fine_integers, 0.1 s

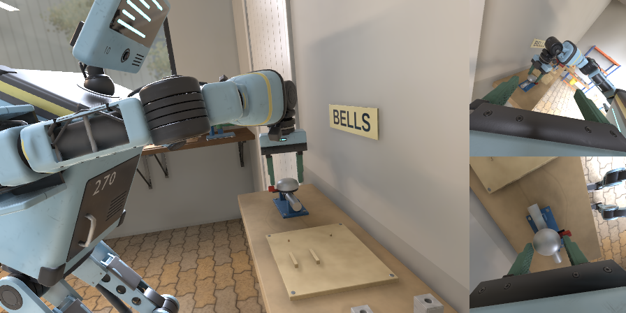R 568 16 80, 0 0 -100, -100 -3 0, 59. L 402 256 268, 51 -84 -18, -76 -55 35, 110. Base. Camera 558 -683 315, -16 96 -23, 98 13 -13
56794,1627,8015,-22567,21843,-15,5889,40224,25560,26757,18367,-6284,12413,11000,0,0,0

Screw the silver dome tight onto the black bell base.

56790,1629,8130,-26770,16407,-79,5939,40231,25558,26745,18368,-6282,12411,11000,-12,-11,0
